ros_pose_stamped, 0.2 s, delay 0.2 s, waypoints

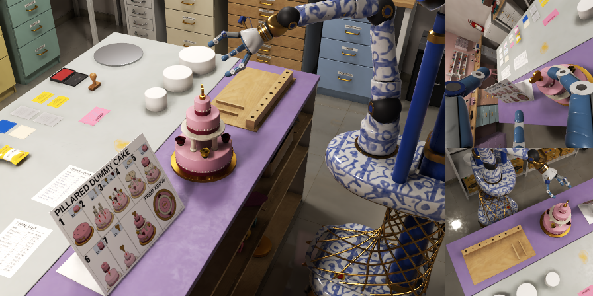R 569 275 433, 71 47 -53, -44 -29 -85, 109, tips 0 -63 147, 54 31 147, -54 32 147. Base. Camera -163 1659 1245, 37 -71 -60, -88 -47 0
pose: {position: {x: 0.5690, y: 0.2750, z: 0.4332}, orientation: {x: -0.770, y: 0.413, z: -0.228, w: 0.430}}
gripper: {position: 0.1090}
thumb: {thumb_x: 0.0000, thumb_y: -0.0625, thumb_z: 0.1468}
index: {index_x: 0.0539, index_y: 0.0311, index_z: 0.1469}
middle: {middle_x: -0.0541, middle_y: 0.0317, middle_z: 0.1469}
base: {forward: 0.0000, left: 0.0000, turn_left: 0.000}

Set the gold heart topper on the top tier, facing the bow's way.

finished: true
